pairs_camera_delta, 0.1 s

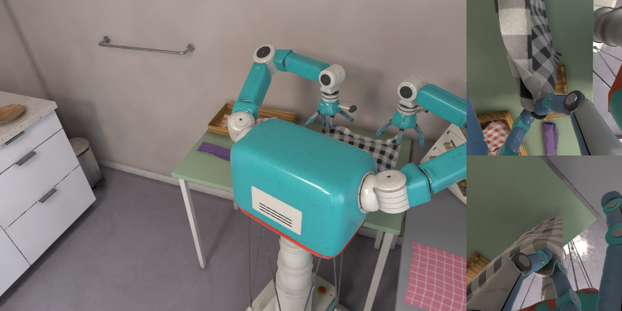R 593 -57 1271, 11 74 66, -44 64 -64, 0, tips 0 2 122, 76 0 122, 0 9 128, -75 0 122. L 360 -107 1363, 9 78 62, 18 60 -78, 0, tips 0 -5 113, 99 0 106, 0 -17 119, -96 0 108. Base. Camera 1095, -9 -78 -62

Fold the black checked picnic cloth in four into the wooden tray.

R: position x=+7 y=+4 z=+19 rotation rx=+0.2 ry=+0.2 rz=-0.3 thumb thumb_x=+0 thumb_y=+21 thumb_z=-17 index index_x=+0 index_y=+0 index_z=+0 middle middle_x=+0 middle_y=-41 middle_z=-33 ring ring_x=+0 ring_y=+0 ring_z=+0 | L: position x=+6 y=+4 z=+18 rotation rx=+0.1 ry=+1.1 rz=+1.0 thumb thumb_x=+0 thumb_y=-3 thumb_z=-2 index index_x=-1 index_y=+0 index_z=+1 middle middle_x=+0 middle_y=+10 middle_z=-5 ring ring_x=+0 ring_y=+0 ring_z=+0 | base forward=+0 left=+0 turn_left=+0.0
